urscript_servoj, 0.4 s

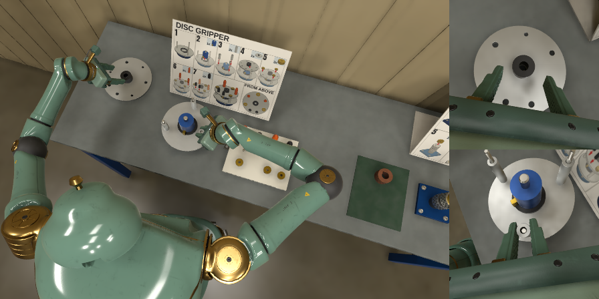R joints 94 51 -102 120 -114 50 -7, 451 -101 987, 23 53 -81, 91 -42 -1, 19. L joints 59 35 -42 65 -131 77 -55, 660 270 934, 43 -41 -81, -70 -71 -2, 65. Torso joints 350. Base. Camera 106 -219 2007, 28 3 -96, 13 -99 1
servoj([1.6478, 0.8918, -1.7841, 2.0940, -1.9930, 0.8797, -0.1229]) # right
rq_move(212) # right
servoj([1.0365, 0.6093, -0.7319, 1.1265, -2.2817, 1.3451, -0.9638]) # left
rq_move(104) # left
set_torso([0.350])
set_base([0.000, 0.000, 0.0000])

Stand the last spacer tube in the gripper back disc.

servoj([1.6035, 0.8767, -1.8255, 2.0617, -2.0229, 0.8109, -0.1154]) # right
rq_move(168) # right
servoj([1.0368, 0.6083, -0.7318, 1.1237, -2.2810, 1.3443, -0.9656]) # left
